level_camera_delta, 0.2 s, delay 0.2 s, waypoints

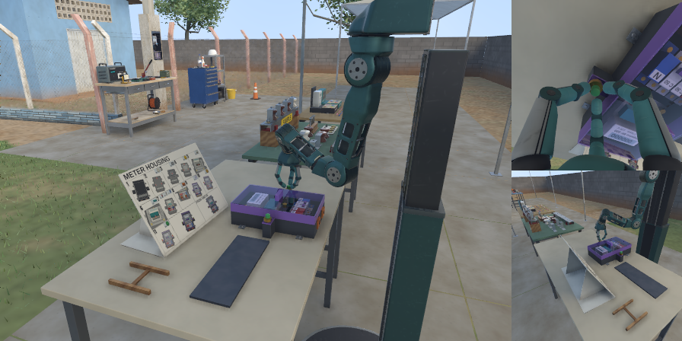R 137 549 1349, 0 100 0, -35 0 -94, 24, tips 0 -20 152, 18 10 152, -17 10 152. Base. Camera 646, 0 34 94, 100 0 0

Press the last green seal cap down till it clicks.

R499493500500500500502t500499501i500499500m500500500 B500500500
